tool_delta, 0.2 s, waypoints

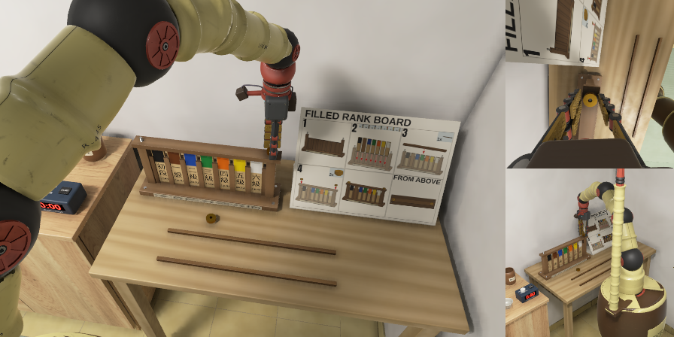R 56 614 676, 0 100 0, 0 0 -100, 36. Base. Camera 1605, 0 72 70, 100 0 0

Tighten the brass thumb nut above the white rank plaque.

R501499500501500442500 B500500500
